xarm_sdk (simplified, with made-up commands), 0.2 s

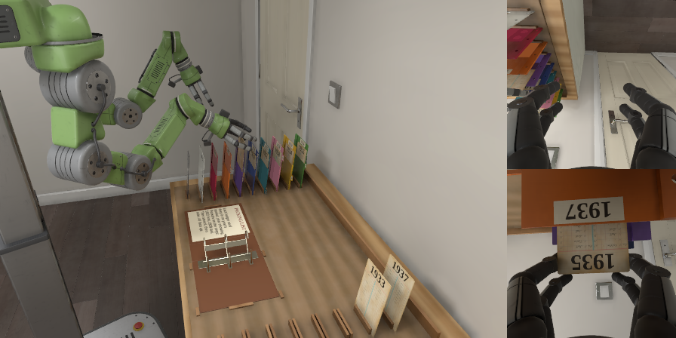R 609 -56 216, 79 -31 -52, 37 93 2, 74, tips 18 -47 146, 18 43 147, -18 40 147, -18 -40 147. L 589 220 288, 39 -15 -91, 35 94 0, 94, tips 18 55 147, 18 -55 147, -18 -55 147, -18 54 147. Base. Camera -48 -1060 719, 50 73 -46, 82 -57 -1
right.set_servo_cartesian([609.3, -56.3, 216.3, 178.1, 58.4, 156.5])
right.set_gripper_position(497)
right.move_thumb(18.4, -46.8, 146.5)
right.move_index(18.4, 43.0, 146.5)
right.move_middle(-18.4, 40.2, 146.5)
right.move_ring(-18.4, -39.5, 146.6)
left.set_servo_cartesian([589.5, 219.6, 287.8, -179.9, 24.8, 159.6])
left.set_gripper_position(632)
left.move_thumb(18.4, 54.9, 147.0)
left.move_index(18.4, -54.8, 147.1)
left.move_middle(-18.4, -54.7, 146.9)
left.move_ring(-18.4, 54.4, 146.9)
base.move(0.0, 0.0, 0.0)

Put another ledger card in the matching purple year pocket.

right.set_servo_cartesian([609.3, -56.0, 216.4, 178.1, 58.4, 156.5])
right.set_gripper_position(516)
right.move_thumb(18.4, -47.8, 146.5)
right.move_index(18.4, 44.8, 146.6)
right.move_middle(-18.4, 41.7, 146.5)
right.move_ring(-18.4, -41.0, 146.6)
left.set_servo_cartesian([589.4, 219.5, 287.8, -179.9, 24.8, 159.6])
left.set_gripper_position(634)
left.move_thumb(18.4, 55.8, 147.0)
left.move_index(18.4, -54.7, 147.0)
left.move_middle(-18.4, -54.6, 146.8)
left.move_ring(-18.4, 54.7, 146.9)
base.move(0.0, -0.1, 0.0)
